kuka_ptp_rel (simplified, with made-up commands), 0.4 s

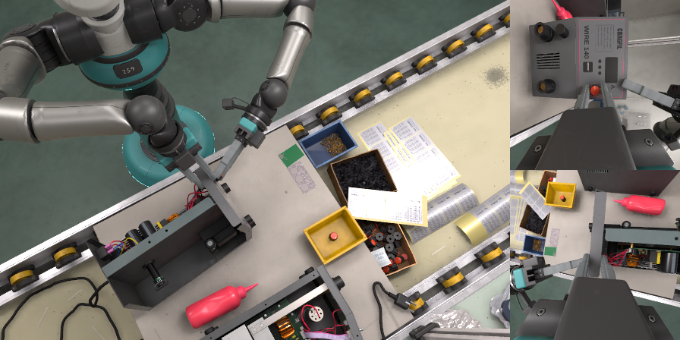R joints 123 15 -102 95 -75 66 -113, 432 85 305, 33 26 -91, 25 -95 -19, 21. L joints 17 78 -27 127 123 -18 42, 411 121 248, 55 -80 -22, 14 -17 98, 21. Torso joints 140. Camera 748 79 1179, -32 12 -94, 36 93 0

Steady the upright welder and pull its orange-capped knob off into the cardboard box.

R: PTP_REL {A1 -0.03, A2 0.37, A3 -0.03, A4 0.19, A5 -0.04, A6 0.01, A7 -0.18}
R: GRIP(0.0)
L: PTP_REL {A1 -1.17, A2 0.61, A3 1.30, A4 0.15, A5 1.47, A6 -0.05, A7 -1.09}
L: GRIP(0.0)
